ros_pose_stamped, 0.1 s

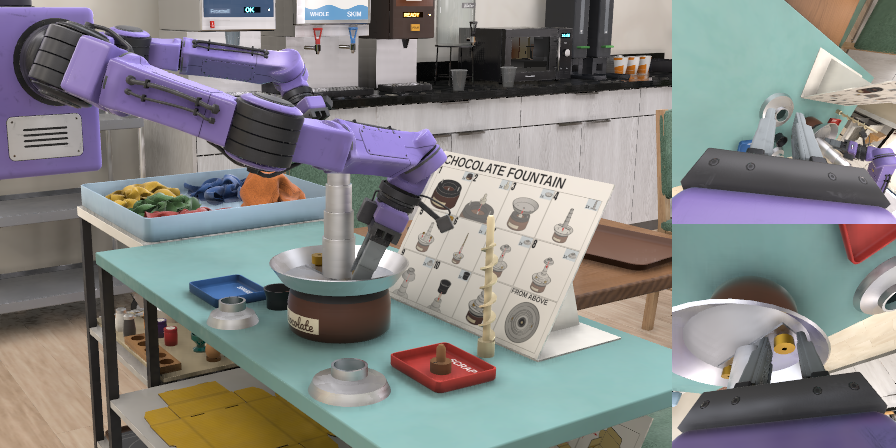R 496 -326 116, -36 21 -91, -51 -86 0, 36. L 684 111 229, 9 -53 -84, 15 -83 54, 26. Base. Camera -310 -1543 537, 51 83 -23, 85 -53 0
right_pose: {position: {x: 0.4957, y: -0.3265, z: 0.1160}, orientation: {x: -0.942, y: 0.259, z: 0.208, w: 0.057}}
right_gripper: {position: 0.0362}
left_pose: {position: {x: 0.6843, y: 0.1109, z: 0.2288}, orientation: {x: 0.956, y: 0.086, z: 0.023, w: 0.280}}
left_gripper: {position: 0.0257}
base: {forward: 0.0000, left: 0.0000, turn_left: 0.000}

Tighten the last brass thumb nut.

right_pose: {position: {x: 0.4953, y: -0.3266, z: 0.1164}, orientation: {x: -0.892, y: 0.398, z: 0.197, w: 0.087}}
right_gripper: {position: 0.0216}
left_pose: {position: {x: 0.6842, y: 0.1110, z: 0.2289}, orientation: {x: 0.956, y: 0.086, z: 0.023, w: 0.280}}
